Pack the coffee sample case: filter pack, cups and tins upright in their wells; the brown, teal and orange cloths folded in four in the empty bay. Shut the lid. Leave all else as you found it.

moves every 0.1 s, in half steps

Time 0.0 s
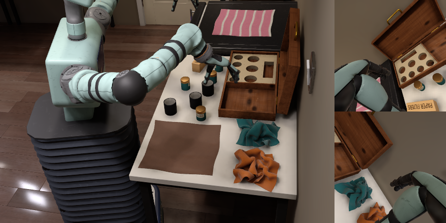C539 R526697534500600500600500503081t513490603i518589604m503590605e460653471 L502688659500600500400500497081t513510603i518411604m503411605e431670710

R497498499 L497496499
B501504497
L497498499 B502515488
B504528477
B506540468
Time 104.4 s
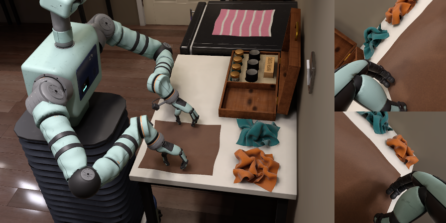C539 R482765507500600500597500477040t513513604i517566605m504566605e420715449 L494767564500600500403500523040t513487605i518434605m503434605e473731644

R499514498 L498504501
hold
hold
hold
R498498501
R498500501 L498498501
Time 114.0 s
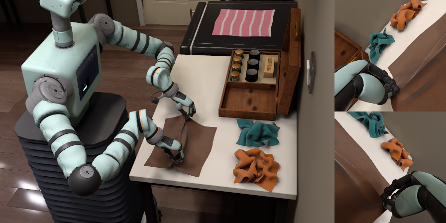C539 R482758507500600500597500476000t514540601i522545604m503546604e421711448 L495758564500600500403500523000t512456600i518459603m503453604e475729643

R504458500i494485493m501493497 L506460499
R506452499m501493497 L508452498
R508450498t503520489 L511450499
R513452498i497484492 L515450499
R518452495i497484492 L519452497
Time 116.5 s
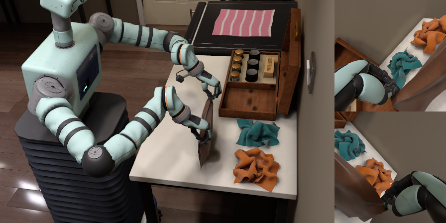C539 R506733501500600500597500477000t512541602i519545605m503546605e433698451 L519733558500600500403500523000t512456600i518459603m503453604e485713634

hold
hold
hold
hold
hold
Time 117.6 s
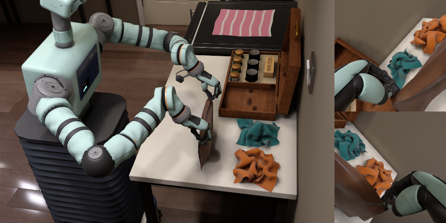C539 R506734501500600500597500477000t512541602i519545605m503546605e432698451 L519733558500600500403500523000t512456600i518459603m503453604e485714634

R479520504 L480520506
R474528507 L475528508
R471532508 L471532508
R468532507 L469534509
R465532507 L466532508
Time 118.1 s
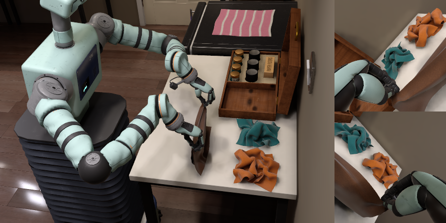C539 R499742503500600500597500477000t512541602i519545605m503546605e429703450 L512742560500600500403500523000t512456600i518459603m503453604e482719637

R464530509 L464530509
R464530509 L464530509
R463530510 L464530509
R463528510 L463528510
R463528508 L463528510
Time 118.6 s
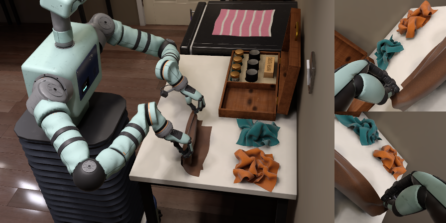C539 R489751505500600500597500477000t512541602i519545605m503546605e424708448 L503751562500600500403500523000t512456600i518459603m503453604e478726641

R463530508 L464528509
R464528509 L464528509
R464528509 L463528510
R463528510e486514498 L463528510
R463528510 L462528508
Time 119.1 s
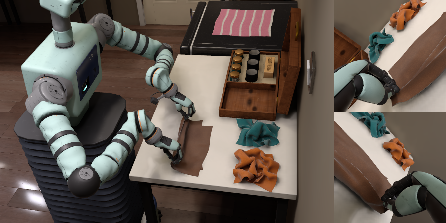C539 R479760508500600500597500477000t512541602i519545605m503546605e419713448 L493760565500600500403500523000t512456600i518459603m503453604e473732643

R462526508 L462526508
R462524508 L464524509
R464522509 L466522508
R472516507 L472516507
R482510505 L480510506
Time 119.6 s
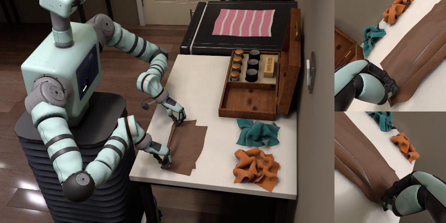C539 R470767510500600500597500477000t512541602i519545605m503546605e415718448 L484767567500600500403500523000t512456600i518459603m503453604e467737645

R490504503
L496500502
hold
hold
R498498501
hold
R498498501
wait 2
Rt503515492i498488494m500494497 Lt504490494i499507496m501505497
Rt501497499i498500498m500503499 Lt502507502i500495501m501496500
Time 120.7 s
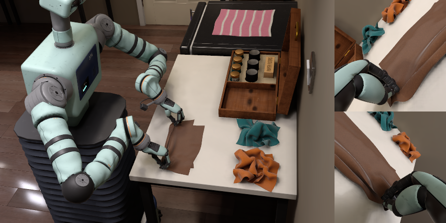C539 R469768510500600500597500477000t512541602i520545605m503546605e414719448 L483768567500600500403500523000t512456600i519459603m503453604e467738646

Rt501482502i499511500m500511500 Lt501522504i500485502m501489501
Rt501478503i499513501m500512501 Lt501525505i500484503m501488502
Rt501479503i499513501m500511501 Lt501527504i500484502m500490501
Rt500491501i499506500m500504500 Lt500511501i499493500m500496500
Ri499501500 Lt500503500i499498500
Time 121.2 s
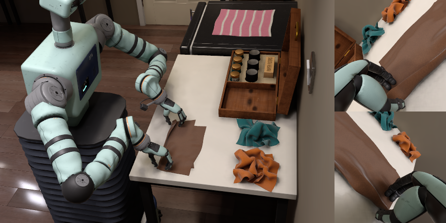C539 R469768510500600500597500477028t513519604i518559605m503559605e414719448 L483768567500600500403500523029t513482604i518440605m504441605e467738646

Rt500501500
hold
Lt500499500
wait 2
R498490501 L498490501
R498484501 L498482501
R500474500 L500474500m500501500
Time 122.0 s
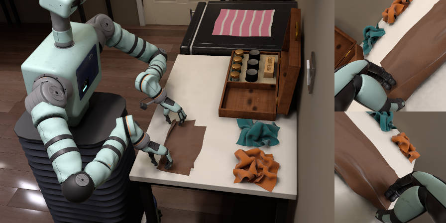C539 R469766510500600500597500477027t513520604i518559605m503559605e414718448 L483766567500600500403500523027t513480604i518441605m504441605e467738645

R503466501 L503466501
R504462500 L504462500
R511462499 L511462499i500501500
R529464494t500505499i500498500m500499500 L529464496t500496500i500503500m500501500
R544468489t500502500m500498500 L548468493t500498500i500502500
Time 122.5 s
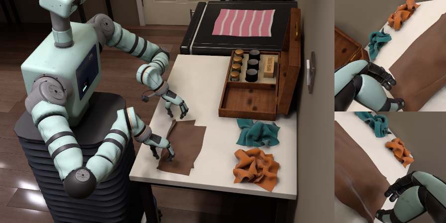C539 R473757509500600500597500477025t513520604i518558605m503559605e418713447 L487757566500600500403500523025t513480604i518442605m504442605e470735643

R554472486t500503500m500499500 L560472490t500497500i500502500m500501500
R556476487t500507499i500495499m500498500 L562476489t500494499i500504499m500503500
R543482492t500501500i500499500m501500500 L546482492t499500500i500501500m500501500
R526488493t500498500i500501500m500499500 L529488496t500501500i500499500
R512492496 L513492500
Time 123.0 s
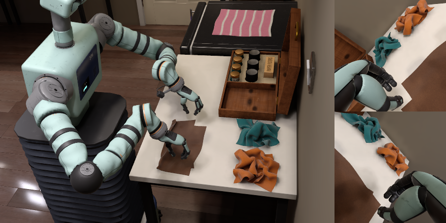C539 R486752506499600500597501477019t513525604i517555605m504557605e423709448 L501752564499600501403499523020t513476604i518445605m504444605e475729641

hold
hold
hold
R500506500500502500500 L504506495i500501500
R504518498500504500500t500504500i500498500m500499500 L512518492500502500500
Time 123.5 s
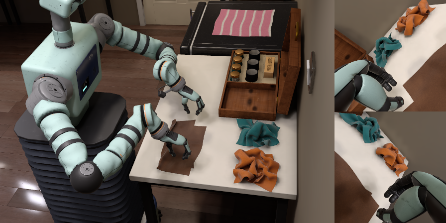C539 R486753506500600500597500477022t513522604i518557605m503557605e423709448 L502753563500600500403500523022t513477604i518443605m504443605e475729640

R509530495500508500500t500501500i500499500 L518530486500504500500t500496499i500503499m500501499
R511540495500508500500t500503500i500498500 L520540483500504500500t500500501i500501500m500501500
R508540494500508500500t500499500i500500501 L518542486500504500500i500499500
R504536495 L512536492t500502501
R502532499499502498500i500501500 L504530495i500499500
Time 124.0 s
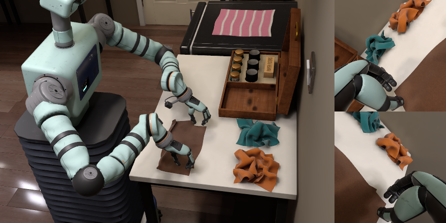C539 R489763504499600500596501471019t513524604i517556606m503556605e422716450 L507763559499600501404499526021t513477605i518444605m504444605e474731638

R500526500 L502528499e496502502
R498518501 L500520500
R498512501 L498510501
R498504501
hold
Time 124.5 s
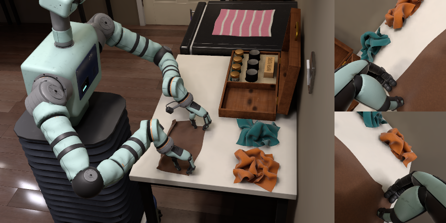C539 R489768504500600500595500470020t513523604i517556605m503556605e421718452 L507768559500600501404500526021t513477605i518444605m504444605e473732639

Lt500500499
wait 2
R498500501t500499501 L499500503
Ri501500500
R498502501 L498502501t500496500i500502500m500501500
Lt501492498i500505499m500503499
Lt501492498
R500500500i500499500 Lt501494499
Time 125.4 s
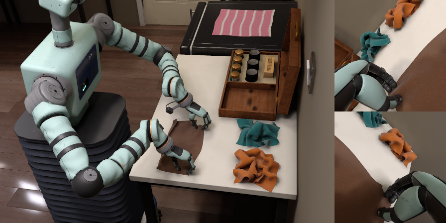C539 R489768504500600500595500470020t513524605i518556605m503556605e421718452 L507768559500600501404500526014t513473603i518447605m504446604e473732639

Rt500498500 Lt500500501i499500500
R498502501i499500500 Lt500502501i500499501m500500501
Rt500498500 Lt499503501
R498500501 L499502503
hold
R498502501 Lt500502501
hold
L498500501
hold
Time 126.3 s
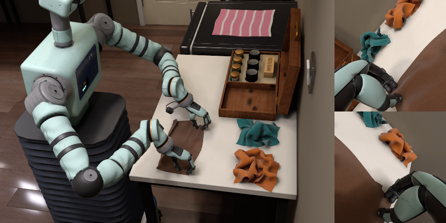C539 R489768504500600500595500470020t512523604i517556605m503556605e421718452 L507768559500600501404500526012t513472604i518448605m504447605e473732639

L499502503
Rt501498501
Ri501501501
hold
Rt501497501
Rt500502500i500497500m500498500 Lt499500500m500501500
Rt500505499i500496499m500499500 Lt500496499i500502500m500502500
Rt501514496i499490497m500496499
Rt502521493i499486495m500494498 Li500503500m500502500
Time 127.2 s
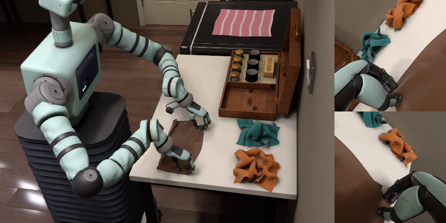C539 R489768504500600500595500470013t513527604i518551605m503554605e421718452 L507768559500600501404500526009t513470603i518449605m504449605e473732639

Rt502520492i499487495 L498502501t500495499i500504499m500502500
Rt502520490i499487494m501493497 Lt501488496i499509497m500505498
R497500499t503519490i499486494m501494498 Lt502483493i499512495m500507497
R497502499t503519491
Rt504518492 Lt501488495i500509497m500503499
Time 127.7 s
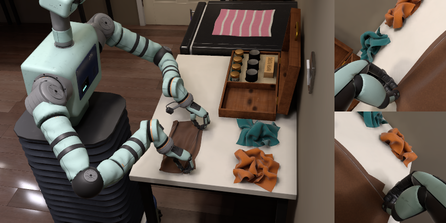C539 R489769504500600500595500470000t511536601i515547604m504547602e421719452 L507769559500600500404500526000t514464602i517453604m504455603e473732639

Rt504516493i502487495 L499502503t501490496i500508497m500501500
R499502498t504514494i502488496m500498500 Lt501492497i500507498
Rt503511496i502490497 Lt500494498i499505499m500500501
Rt502513495i500488496 L498504501t500492497i499507498m500501500
Rt503521489i500483492m500494497 Lt502483492i499513495m500504499
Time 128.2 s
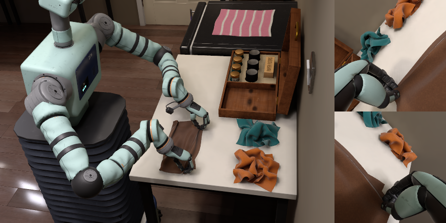C539 R489769504500600500595500470000t513535602i517547604m504547603e421719452 L507768559500600500404500526000t514465602i517453604m504455603e473732639

R498502501t503523488i499482492 Lt503477488i499516492m500506497
Li499517492
Rm500494498 Lt502477488m501505498
Rt504524487i498482491 Lt502477487
Rm500493497 L498504501t502476487m500505498
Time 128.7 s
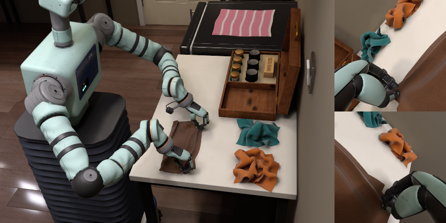C539 R489769504500600500595500470000t513536602i519545605m504546603e421719452 L507768559500600500404500526000t514464602i519454604m504458603e473732639

Li498518492
R498500501 L498502501
R498496501501500502500 L496498502501500502500
R496488502502500504500 L496490505t503476487i500519491
R495476503500498504500 L492478506500498504500
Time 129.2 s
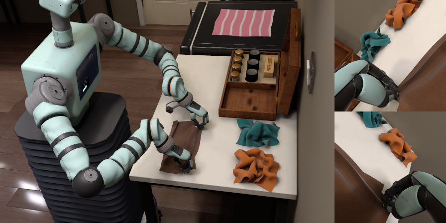C539 R489767504498600501596502470000t512538602i519544604m504546603e421718451 L507767559499600501403499526000t513463602i516454605m503459602e473732639

R493468504501498506500 L489468505501498506500m501505498
R490464503501498506500 L487462505503498505500
R491462505501496506500 L487462505501498506500t503476487
R491462505502496508500 L485464506502498508500
R491464505502498508500i497484492m500493497 L484464508502498508500i500520490
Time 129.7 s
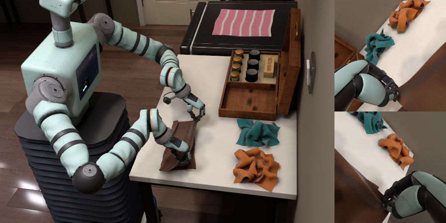C539 R487758505492600502596508473000t512538602i519543604m504546603e423712450 L503758560492600502403492524000t513463603i517454605m503459603e475730638

R488464506503496510500 L480464508503496510500
R487462509504494512500 L476464510504494512500m501506497
R484464508502494513500t505523488m501493497 L474464511504494512500
R484464508502494513500 L472464512504496512500t503476486
R483466511504494512500 L471466513502496513500
